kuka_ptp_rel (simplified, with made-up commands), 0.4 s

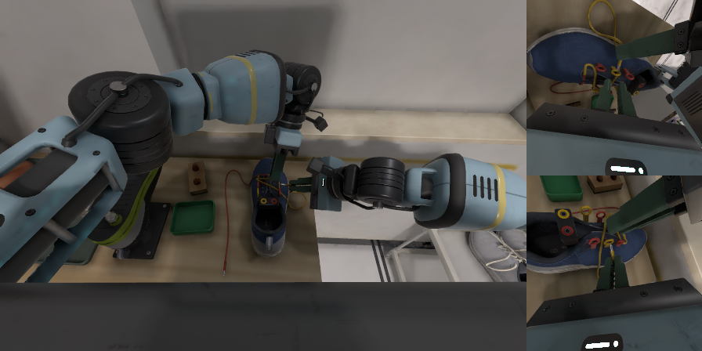R joints 85 50 -85 124 -134 44 -9, 459 -80 901, 42 59 -69, 89 -11 45, 4. L joints 111 -10 -105 47 -65 102 -31, 475 -30 930, -43 19 -88, -90 -9 43, 13. Torso joints 446. Base. Head 0 54. Camera 164 0 1350, 59 0 -81, 0 -100 0

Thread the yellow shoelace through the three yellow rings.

R: PTP_REL {A1 -0.44, A2 -0.10, A3 -0.14, A4 -0.09, A5 -0.76, A6 -0.45, A7 -0.34}
R: GRIP(0.1)
L: PTP_REL {A1 -0.34, A2 0.40, A3 -0.12, A4 0.99, A5 -0.17, A6 -0.61, A7 0.49}
